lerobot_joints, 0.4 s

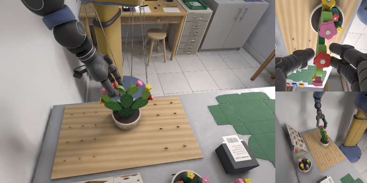R joints 131 47 102 119 64 11 -10, 238 -752 295, 37 22 -91, -47 88 2, 26, tips 0 -24 177, 15 25 178, -15 24 179. Torso joints 894. Base. Camera 411 -1126 740, -15 65 -75, 96 28 4
{"j1.pos": 131.4, "j2.pos": 47.1, "j3.pos": 102.2, "j4.pos": 118.9, "j5.pos": 63.9, "j6.pos": 10.9, "j7.pos": -9.7, "grip.pos": 17, "thumb_x.pos": 0.0, "thumb_y.pos": -24.4, "thumb_z.pos": 176.5, "index_x.pos": 15.2, "index_y.pos": 24.9, "index_z.pos": 178.0, "middle_x.pos": -15.2, "middle_y.pos": 23.9, "middle_z.pos": 178.7, "t1.pos": 894.4, "forward.pos": 0.0, "left.pos": 0.0, "turn_left.pos": 0.0}

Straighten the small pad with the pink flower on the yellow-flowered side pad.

{"j1.pos": 131.1, "j2.pos": 42.1, "j3.pos": 97.4, "j4.pos": 121.3, "j5.pos": 64.1, "j6.pos": 12.2, "j7.pos": -8.4, "grip.pos": 26, "thumb_x.pos": 0.0, "thumb_y.pos": -31.5, "thumb_z.pos": 176.5, "index_x.pos": 15.2, "index_y.pos": 30.6, "index_z.pos": 178.0, "middle_x.pos": -15.2, "middle_y.pos": 30.8, "middle_z.pos": 177.8, "t1.pos": 894.5, "forward.pos": 0.0, "left.pos": 0.0, "turn_left.pos": 0.0}
